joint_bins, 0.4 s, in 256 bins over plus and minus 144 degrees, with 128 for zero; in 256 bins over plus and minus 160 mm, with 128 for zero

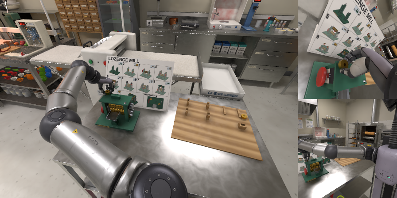R joints 97 14 -90 58 53 -72 57, 407 -604 159, 0 2 -100, -57 -82 -1, 19, tips 9 22 104, 20 54 105, 4 52 104, -8 36 47. Torso joints 714. Base. Head -78 40. Camera 68 -83 597, 16 -75 -64, -98 -21 0

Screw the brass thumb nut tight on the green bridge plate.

128 128 128 128 128 128 128 35 117 99 142 131 140 133 128 139 132 128 128 128 128 128 128 128 128 128
